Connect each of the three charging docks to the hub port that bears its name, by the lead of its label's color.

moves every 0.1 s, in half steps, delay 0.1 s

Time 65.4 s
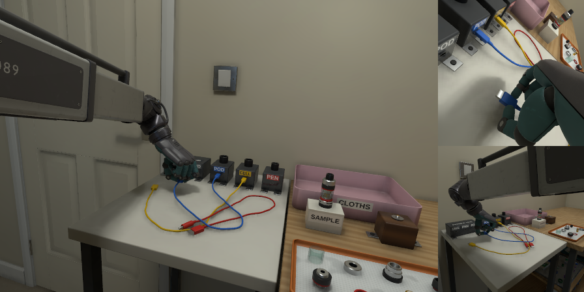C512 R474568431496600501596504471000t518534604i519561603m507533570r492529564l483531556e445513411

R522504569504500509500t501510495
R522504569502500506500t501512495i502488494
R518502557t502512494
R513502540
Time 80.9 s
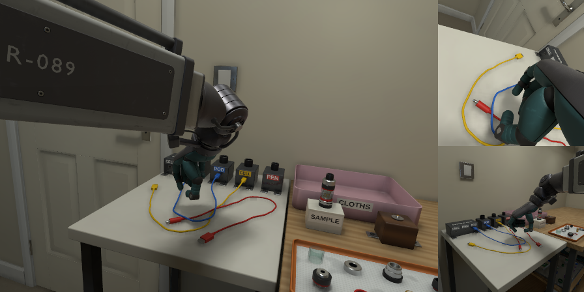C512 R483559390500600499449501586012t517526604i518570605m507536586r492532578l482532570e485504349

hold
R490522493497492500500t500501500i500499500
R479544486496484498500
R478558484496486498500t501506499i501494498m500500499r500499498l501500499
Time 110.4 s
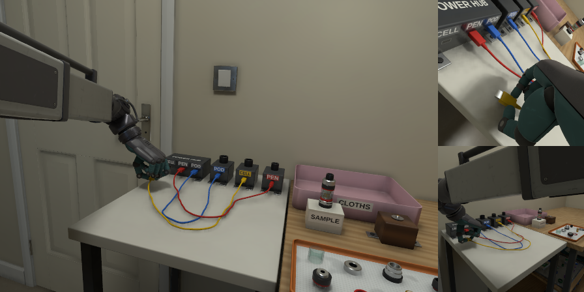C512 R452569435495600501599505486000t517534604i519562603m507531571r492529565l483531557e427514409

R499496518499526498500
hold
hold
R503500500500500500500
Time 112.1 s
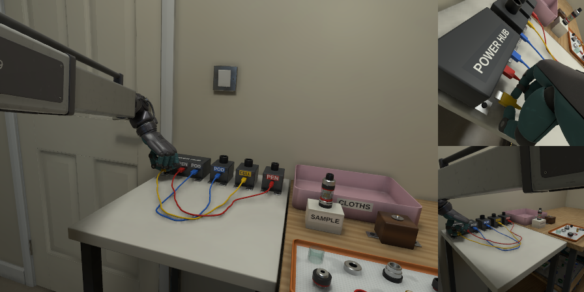C512 R457569456494600503593506464000t517534605i519560603m507532570r492529564l483531557e432514436

R507502510503506508500
R507502510
R504500509
R503500508502502499500
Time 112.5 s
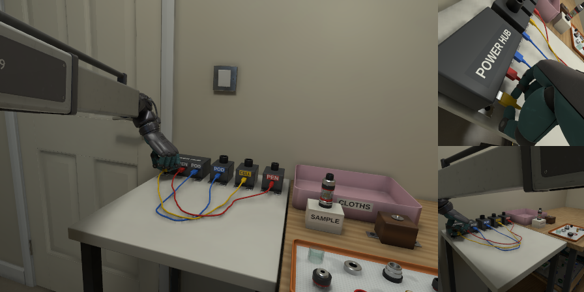C512 R458570458491600504592510462000t517534605i519560603m507532570r492529564l483531557e434514438

R503500508
R502500506502502499500
R502500506
R503500508502502499500
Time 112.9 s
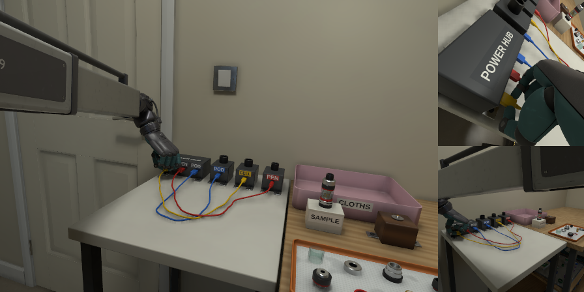C512 R458570459492600505592509461000t517534605i519560603m507532570r492529564l483531557e434514439

R503502508
hold
hold
R504500505
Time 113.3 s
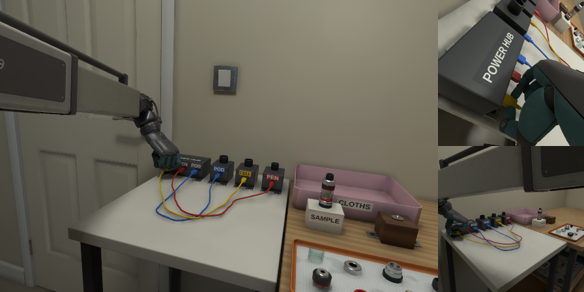C512 R458570460493600506591509460000t516534604i519560603m507532570r492529564l483531557e434514440

Rt504513493
Rt504515492i503488493
R502500503498500504500t505520488i504483489
R502500506496500508500t505521487i503483487
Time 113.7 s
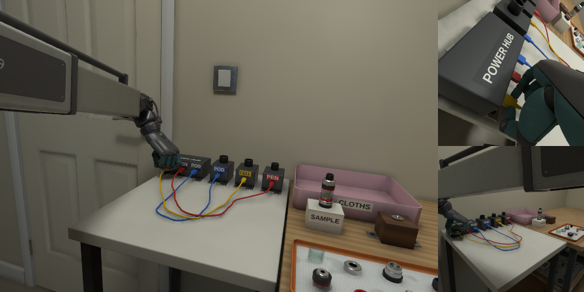C512 R459570460493600506591509460000t516534604i520560603m507532570r492529564l483531557e434514440

R502500509499500508500i499482487
R503500508t505521486
R505500506502502506500
R504502509503502508500
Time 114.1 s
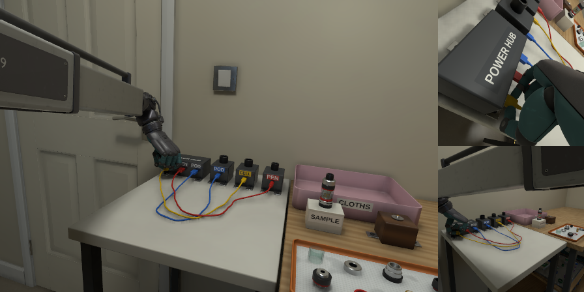C512 R458569460488599505591513460000t516535605i519560603m507532570r492529564l483531557e436513441

R504502509500502500500
R504500509497500490500
R503500510496500485500
R503502510496502485500
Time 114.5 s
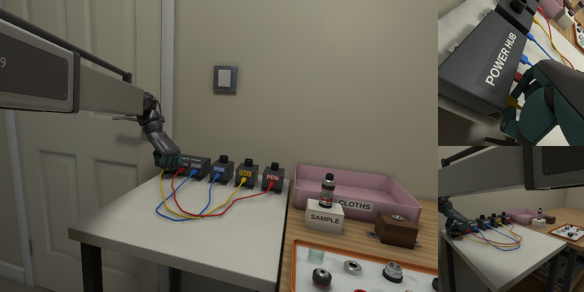C512 R459569461489599506590512459000t515535605i519560603m507532570r492529564l483531557e436513441

R504502509498502494500
R506502511501500504500
R506502511502498509500
R506502511500498507500
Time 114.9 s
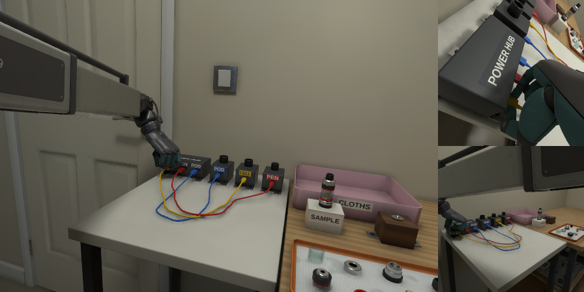C512 R459569462494600505590508458000t515535605i519560603m507532570r492529564l483531557e434514443

hold
Rt508521486
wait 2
R501502504t504511494i502490494r500500499
R500502500t499500500i500501500r500499500l500500499
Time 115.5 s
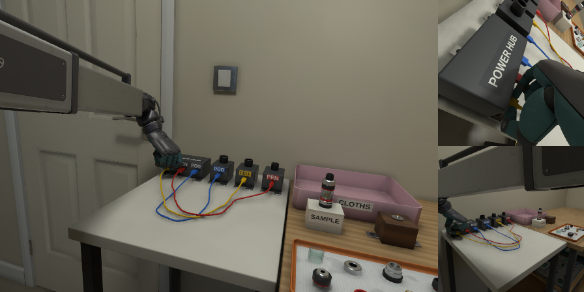C512 R459569462491599506590510459000t515535605i519560603m507532570r492529564l483531557e436514443

R500502500t500499500r499500500l499500500
Rr500500499l500500501
R502500499t500499500i499500500r500501500l500500501
R502498499t500498500i500501500l501500500
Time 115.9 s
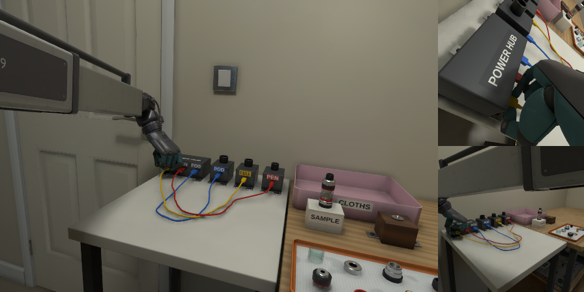C512 R459569462491599506590511459000t514534605i519562603m507532570r492528564l482531556e435513442

R501490494t500494500i500504501m500500501r500500501l501500501
R497480490t501491499i499508501m500500503r500500505l500500506
R494466479t502493499i499507501m500502511r500499506l500500509
R491454469t502497499i499503501m500502511r499502508l500499508
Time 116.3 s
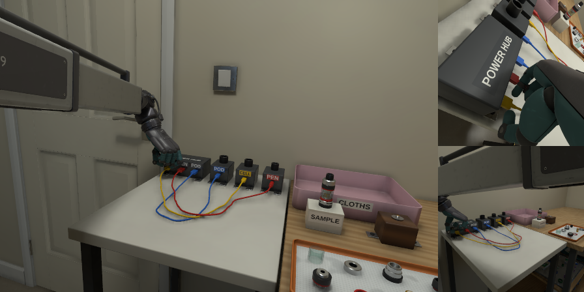C512 R458566460491599505590511459008t515527605i518568604m507532572r492529568l483531559e435512441

R487446457499488498500t502500500m500502511r499502506l500501507
R484444449498476494500t501501500m499503507r499502505l500501505
R486452455496470491500t501501500m500501503l500502504
R490466467496470491500m500501502r500501502
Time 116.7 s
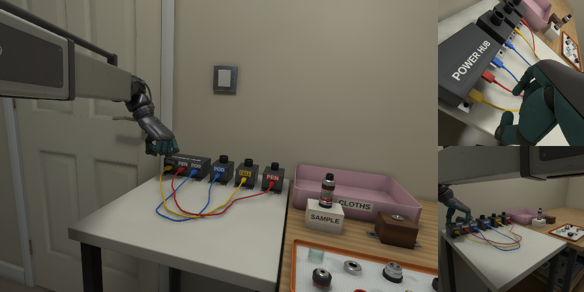C512 R455555450493600504595508469012t517525604i517569605m506535585r491530576l482531568e431502430

R495482484498482494500m500501502l500501502
Rl500501502
hold
hold
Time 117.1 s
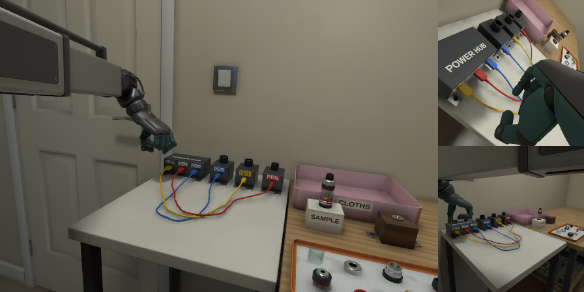C512 R454552447497600502598504480012t517526604i517569605m506536586r492531578l482532570e428499423

R495484481t500498500i500502500l500500501
R490466460t499495501i499505500
R487456450t499492502i499508500
R487456450t498489504i498510503
